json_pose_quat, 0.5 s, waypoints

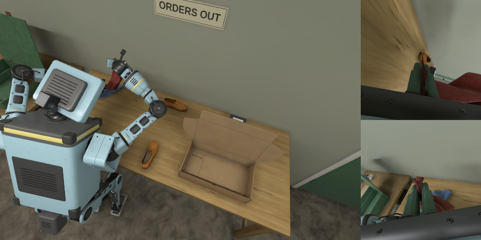R 627 -82 377, 73 56 -39, 43 -82 -37, 6. L 617 -27 146, 43 -82 -38, 8 -38 92, 4. Base. Camera -269 -641 1071, 60 6 -79, 19 -98 6
{"right": {"position": [0.627, -0.082, 0.377], "rotation": [0.282, -0.828, -0.100, -0.474], "gripper": 0.006}, "left": {"position": [0.617, -0.027, 0.146], "rotation": [0.534, 0.816, 0.153, 0.162], "gripper": 0.004}, "base": [0.000, 0.000, 0.000]}

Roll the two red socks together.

{"right": {"position": [0.622, -0.079, 0.362], "rotation": [0.284, -0.828, -0.097, -0.473], "gripper": 0.002}, "left": {"position": [0.616, -0.026, 0.146], "rotation": [0.405, 0.799, -0.224, 0.385], "gripper": 0.000}}
